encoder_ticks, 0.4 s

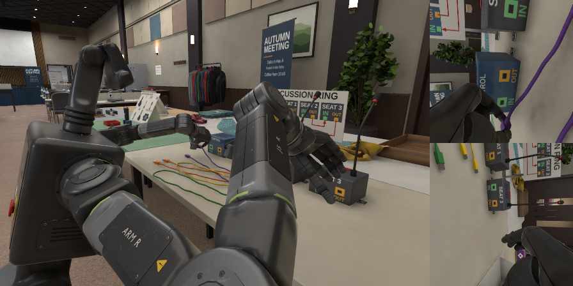R joints 123 89 -72 127 69 -84 -6, 469 -437 165, 30 -59 -75, 89 46 0, 96, tips 15 -12 123, 21 106 124, 4 106 125, -13 107 122, -28 104 102. L joints 97 47 -71 102 28 -87 17, 667 321 56, 24 68 -70, -96 27 -7, 3, tips 13 -33 125, 16 -59 125, 6 -45 63, -10 -43 56, -22 -42 51. Torso joints 109. Base. Camera 15 -660 365, 58 77 -24, 80 -60 0
3453,3060,1227,3495,2837,1097,1978,96,15,-12,123,21,106,124,4,106,125,-13,107,122,-28,104,102,3151,2588,1238,3205,2369,1058,2245,3,13,-33,125,16,-59,125,6,-45,63,-10,-43,56,-22,-42,51,109,0,0,2048

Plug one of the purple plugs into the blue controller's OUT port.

3448,3060,1222,3496,2833,1102,1979,96,15,-12,123,21,106,124,4,106,125,-13,107,122,-28,104,102,3152,2624,1252,3277,2454,1184,2141,0,16,-44,121,17,-49,122,6,-45,62,-11,-44,55,-21,-41,51,111,0,0,2048
